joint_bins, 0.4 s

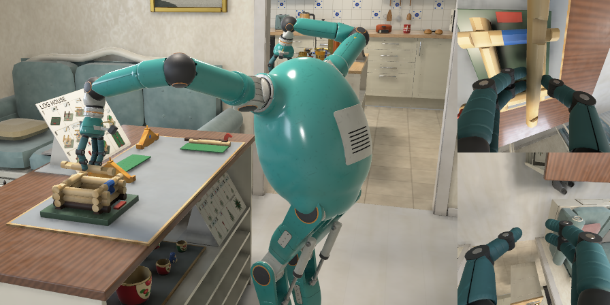R joints 69 113 -26 122 105 -90 8, 402 -394 286, 28 -11 -95, 83 52 19, 34, tips 0 -26 145, 12 25 147, -12 25 147. L joints 85 122 -86 92 -86 78 102, 299 696 154, -12 29 -95, -32 89 31, 18, tips 0 18 145, 12 -17 147, -12 -17 146. Torso joints 434. Base. Camera -1025 1526 669, 64 -71 -30, -74 -67 -1

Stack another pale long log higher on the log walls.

128 128 128 128 128 128 128 69 128 128 128 128 128 128 128 128 128 120 122 121 103 132 115 124 6 128 128 128 128 128 128 128 128 128 128 128 128 128
